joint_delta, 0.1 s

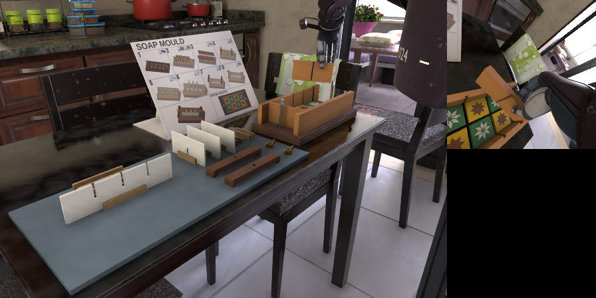R joints 24 126 -90 100 63 -29 109, 89 -666 943, -5 2 -100, -13 -99 -2, 8, tips 13 26 105, 18 46 106, 3 46 105, -10 44 103, -23 42 92. Torso joints 672. Base. Camera 349 471 1166, 4 -91 -42, -100 -4 -1

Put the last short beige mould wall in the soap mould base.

R497486484463560478522492t500511497i499493497m500499500r500498499 B500500500
